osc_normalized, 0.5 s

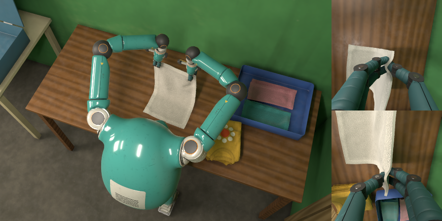R 514 -81 237, 8 0 -100, 100 0 8, 0, tips 0 -6 145, 12 5 147, -12 4 147. L 527 126 253, 7 18 -98, 100 1 7, 0, tips 0 8 146, 12 -3 147, -12 -4 147. Base. Camera -453 -337 1775, 42 19 -89, 35 -94 -3

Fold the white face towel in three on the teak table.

[0.332, 0.002, -0.354, 0.004, -0.097, 0.006, 0.99, 0.000, 0.000, 0.000, 0.000, 0.000, 0.000, 0.000, 0.000, 0.000, 0.347, -0.001, -0.372, -0.007, -0.100, 0.002, 1.00, 0.000, 0.000, 0.000, 0.000, 0.000, 0.000, 0.000, 0.000, 0.000, 0.000, 0.000, 0.000]
